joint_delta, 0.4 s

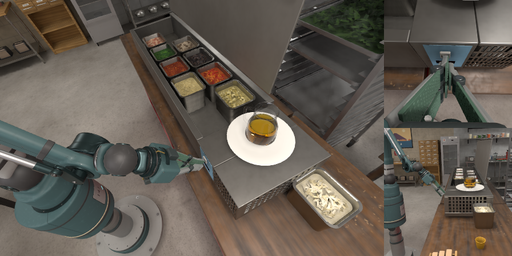R joints 33 5 142 25 58 -40, 628 -264 135, 64 0 -77, 0 -100 0, 0. Torso joints 191. Camera 552 -579 779, 17 59 -79, 90 -43 -13

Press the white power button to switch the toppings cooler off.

R521458465492510504540
